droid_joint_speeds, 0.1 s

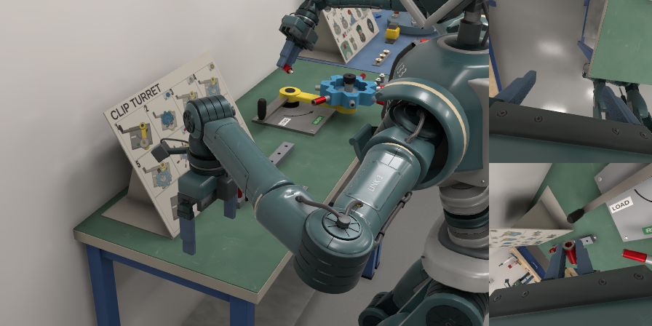R joints 103 56 -109 70 -41 72 21, 553 -297 191, 10 64 -76, -25 -72 -64, 18. L joints 111 98 -99 125 -85 101 -152, 301 418 181, 1 0 -100, 0 -100 0, 110. Torso joints 413. Base. Camera -195 1113 798, 46 -74 -50, -85 -53 1

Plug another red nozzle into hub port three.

[0.17, -0.42, -0.24, -0.25, -0.82, 0.41, -0.49, 1.00, 0.00, 0.00, 0.00, 0.00, 0.00, 0.00, 0.00, 0.00, 0.000, 0.000, 0.000, 0.00]
